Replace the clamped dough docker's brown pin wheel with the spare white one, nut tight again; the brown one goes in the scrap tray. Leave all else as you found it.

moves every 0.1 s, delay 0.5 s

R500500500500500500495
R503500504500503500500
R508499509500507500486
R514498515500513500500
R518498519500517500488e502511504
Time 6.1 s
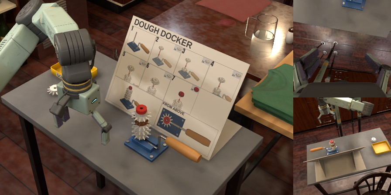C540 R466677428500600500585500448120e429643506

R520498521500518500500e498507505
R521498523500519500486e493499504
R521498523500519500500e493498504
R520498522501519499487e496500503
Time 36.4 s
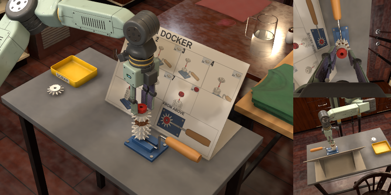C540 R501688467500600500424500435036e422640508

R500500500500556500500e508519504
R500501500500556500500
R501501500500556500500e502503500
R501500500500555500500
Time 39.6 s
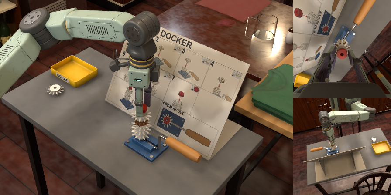C540 R501689467500600500480500402036e428655511

hold
hold
hold
hold
R500500500500479500500
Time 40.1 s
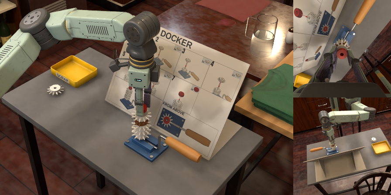C540 R501689467500600500480500402028e428655511

R500500500500458500500
R500500500500449500500
R500499500500447500500
R500499500500447500500
R500499501500448500500e493481495
R500499501500449500500
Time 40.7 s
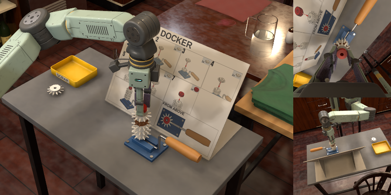C540 R501689467500600500491500400028e427654511

R500499501500448500500e498493498
R500499501500447500500
R500498501500447500500e500500500
R499498500500447500500e500501500
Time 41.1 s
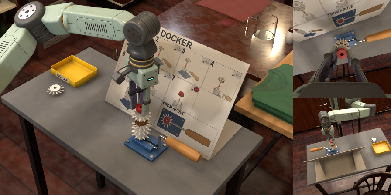C540 R501689466500600500568500427028e424646510

R499498500500448500500e500499500
R499498500500448500500e500500500
R499498500500448500500e500500500
R499498500500449500500e501503501
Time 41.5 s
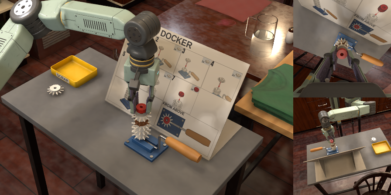C540 R501688467500600500600500493028e423643509

R499498500500450500500
R499498500500469500500
R499499500500488500500
R500500500
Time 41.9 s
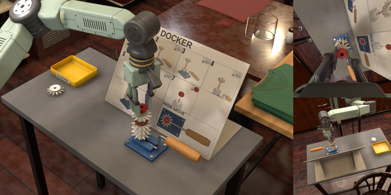C540 R501688467500600500578500563028e423644509

hold
hold
R500497500500501500500
R500493500500502500500
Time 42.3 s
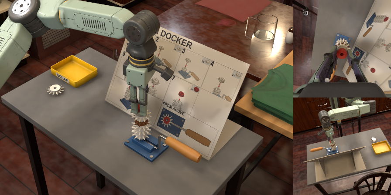C540 R501688467501600500533500595028e422642509

R500488500500505500500
R498485500500508500500
R489480501500512501500
R479477502500517500500
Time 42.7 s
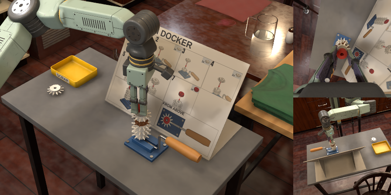C540 R501688467501600500532500595028e422642509

R469488503500520500500
R465503503500520501500
R467518503500520501500
R472528503500520501500
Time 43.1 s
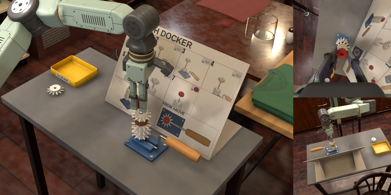C540 R501683467500600500540500591028e422641508

R478534502500520501500
R483537501500520501500
R487539501500520500500
R490539501500520500500e496531511
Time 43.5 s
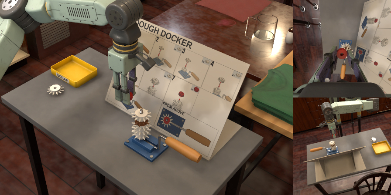C540 R488679468501600500564500577028e412643514

R493540501500520500500
R496541500500520501500
R498537500500518500500
R498533500500516500500
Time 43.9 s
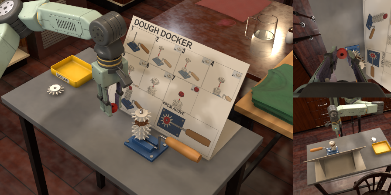C540 R479694468500600500584500555028e407654520

R499523501500511500500
R500514500500507500500
R500508499
R500506500500502500500
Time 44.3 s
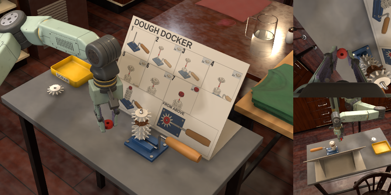C540 R477711469499600500596500529028e407666523

R500504501
hold
R500501500
hold
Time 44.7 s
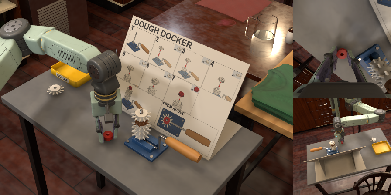C540 R476719469500600500599500515028e406671524

hold
R500500500500500500510
hold
hold
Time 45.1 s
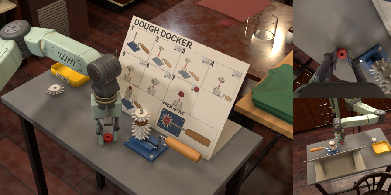C540 R476721469500600500599500514028e406671524

hold
hold
hold
R500497500
R500493499
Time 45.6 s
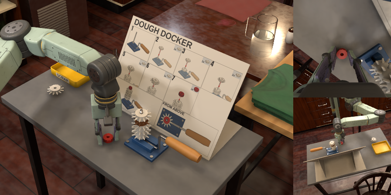C540 R476721469500600500599500514038e406671524

R500488500
R500483500500500500503
R501468500500500500503e499475496
R503455499500500500504e498460492
R506447499
R510447499
